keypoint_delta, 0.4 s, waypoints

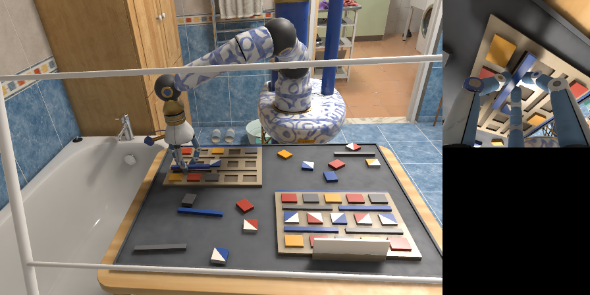R -155 546 814, 6 100 -2, 11 1 99, 18, tips 0 -17 147, 15 9 146, -15 8 146. Base. Camera 593, -4 52 85, 100 8 0

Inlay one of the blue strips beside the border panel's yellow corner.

R503506497495501518490501488t500504499i499497499m501497499 B500500500
